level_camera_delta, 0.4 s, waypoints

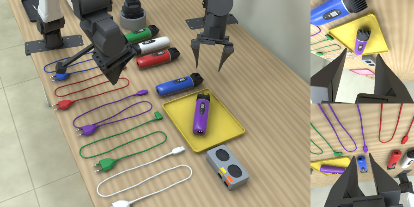R -106 645 717, 35 92 19, -47 0 88, 27. L 166 636 767, -10 87 -49, 98 1 -19, 60. Camera 750, 2 72 69, 100 -2 0

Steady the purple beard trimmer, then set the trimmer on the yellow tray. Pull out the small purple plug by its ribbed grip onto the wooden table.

done
